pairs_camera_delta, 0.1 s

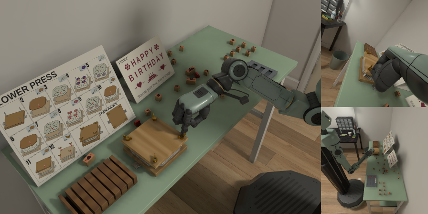R 82 79 999, -32 81 49, -81 4 -59, 0, tips 28 53 96, 23 60 150, 8 53 89, -13 48 80. Base. Camera 823, -1 -72 -69

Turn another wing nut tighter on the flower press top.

position x=+5 y=+6 z=-6 rotation rx=+0.0 ry=-0.4 rz=-1.1 thumb thumb_x=+0 thumb_y=+0 thumb_z=+0 index index_x=+1 index_y=-4 index_z=-2 middle middle_x=+0 middle_y=+0 middle_z=+0 ring ring_x=+0 ring_y=+0 ring_z=+0 | base forward=+0 left=+0 turn_left=+0.0
